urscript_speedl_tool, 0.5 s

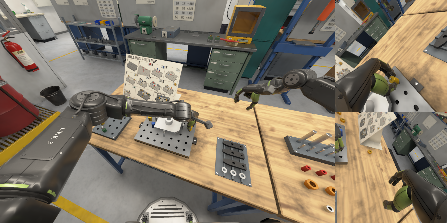R 390 404 443, 0 100 0, -44 0 90, 52, tips 15 13 124, 23 80 125, 6 81 126, -10 40 66, -21 39 60. L 121 504 371, -1 100 0, -55 0 -83, 14, tips 14 -32 124, 23 -61 125, 6 -61 125, -10 -43 56, -22 -42 51. Base. Head -1 46. Camera 570, 0 72 69, 100 0 0

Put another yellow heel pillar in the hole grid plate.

speedl(in_tool([0.000, 0.000, 0.000, 0.00, 0.00, 0.00]), a=5) # right
rq_move(117) # right
set_thumb([0.000, 0.000, 0.000]) # right
set_index([0.000, 0.000, 0.000]) # right
set_middle([0.000, 0.000, 0.000]) # right
set_ring([0.000, 0.000, 0.000]) # right
set_little([0.000, 0.000, 0.000]) # right
speedl(in_tool([0.000, 0.000, 0.012, 0.00, 0.00, 0.00]), a=5) # left
rq_move(255) # left
set_thumb([0.000, 0.000, 0.000]) # left
set_index([0.000, 0.000, 0.000]) # left
set_middle([0.000, 0.000, 0.000]) # left
set_ring([0.000, 0.000, 0.000]) # left
set_little([0.000, 0.000, 0.000]) # left
set_base([0.000, 0.000, 0.000])
set_head([0.00, 0.00])
